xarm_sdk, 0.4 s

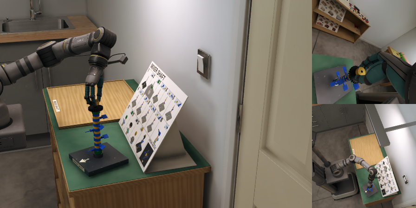R 411 -303 233, 0 1 -100, -67 -74 -1, 22, tips 15 21 105, 20 56 106, 6 56 106. Base. Camera 176 -1611 760, 30 87 -38, 95 -32 0
arm.set_servo_cartesian([410.8, -303.2, 233.2, -179.5, 0.0, -42.3])
arm.set_gripper_position(230)
arm.move_thumb(15.0, 21.2, 104.6)
arm.move_index(20.1, 55.7, 105.9)
arm.move_middle(5.8, 55.5, 106.2)
base.move(0.0, 0.0, 0.0)

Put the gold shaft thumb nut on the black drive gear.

arm.set_servo_cartesian([410.8, -302.2, 233.3, -180.0, -0.1, 14.5])
arm.set_gripper_position(346)
arm.move_thumb(13.5, 17.3, 104.6)
arm.move_index(19.7, 61.5, 105.0)
arm.move_middle(5.8, 63.2, 105.5)
base.move(0.0, 0.1, 0.0)
